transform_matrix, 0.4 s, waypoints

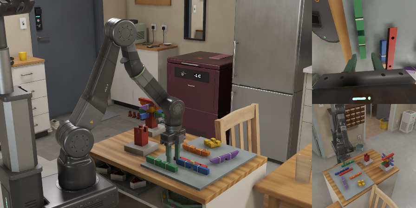R 445 -120 72, 0 0 -100, 99 16 0, 42. Base. Camera -535 -1278 770, 58 76 -29, 79 -61 -1
matrix: -0.157 0.988 0.000 0.445 0.988 0.157 0.000 -0.120 -0.001 0.000 -1.000 0.072; gripper: 0.042
base: 0.000 0.000 0.000

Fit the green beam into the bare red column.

matrix: -0.157 0.988 -0.002 0.437 0.988 0.157 0.002 -0.096 0.002 -0.001 -1.000 0.068
